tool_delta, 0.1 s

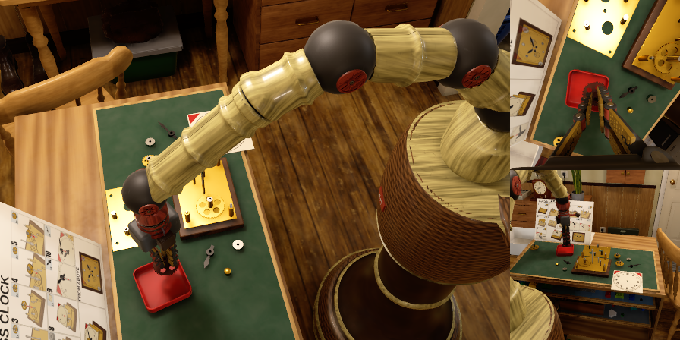R -172 1113 526, 1 100 1, 75 -1 66, 10. Base. Camera 1220, 2 82 57, 100 -3 0

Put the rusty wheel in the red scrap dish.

R489476515501500500490 B500500500
